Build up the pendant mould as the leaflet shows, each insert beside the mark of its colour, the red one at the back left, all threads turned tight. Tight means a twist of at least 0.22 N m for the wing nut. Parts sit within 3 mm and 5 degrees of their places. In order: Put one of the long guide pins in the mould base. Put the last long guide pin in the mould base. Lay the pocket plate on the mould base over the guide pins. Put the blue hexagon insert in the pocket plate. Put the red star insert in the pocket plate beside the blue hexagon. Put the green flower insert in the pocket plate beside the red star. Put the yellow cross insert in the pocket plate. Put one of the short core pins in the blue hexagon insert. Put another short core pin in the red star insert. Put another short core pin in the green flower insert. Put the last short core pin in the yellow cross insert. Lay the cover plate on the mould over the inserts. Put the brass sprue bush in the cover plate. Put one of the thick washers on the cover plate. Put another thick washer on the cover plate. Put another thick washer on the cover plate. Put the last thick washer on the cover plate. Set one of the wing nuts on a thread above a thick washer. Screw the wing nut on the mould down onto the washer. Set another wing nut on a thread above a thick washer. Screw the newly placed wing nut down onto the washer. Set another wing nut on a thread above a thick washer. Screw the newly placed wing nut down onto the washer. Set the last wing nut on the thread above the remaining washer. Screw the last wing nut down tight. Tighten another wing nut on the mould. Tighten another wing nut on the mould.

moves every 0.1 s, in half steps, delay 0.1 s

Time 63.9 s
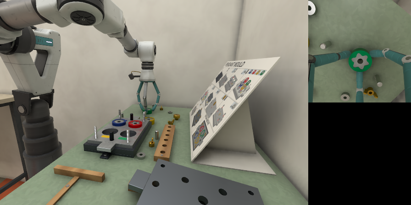C514 R493557438500600500515500599044t500473699i525515699m475515699e454462358

R499488502
R499464502
R497432493t500515496i479487493m522488493
R492402479500502500500e482446472
R488396451500506500500e473442448
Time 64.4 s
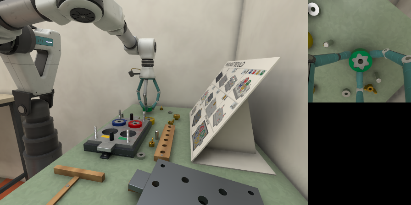C514 R493550437500600500515500599043t500474699i525515699m475515699e453458355

R484412415500510500500e464450421
R478442386500512500500e455468397
R477470369500514500500e447480383
R474488362500514500500e441492382
R473500359499514502500e440500388
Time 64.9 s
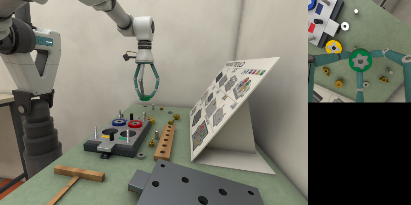C514 R490536416501600500522499597043t500474699i525515699m475515699e443450334

R476502359499514502500e433506391
R475502361499514502500e425506396
R475500361499514502500
R473500359497514501500
R475504361497514501500
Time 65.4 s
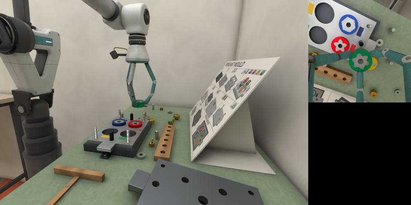C514 R485536386500600501532499595043t500474699i525515699m475515699e427451311

R476512366498514499500e415522420
R480526391500512500500e433526438
R486542431i478488493e457524459
R492544467
R496530491497502501500
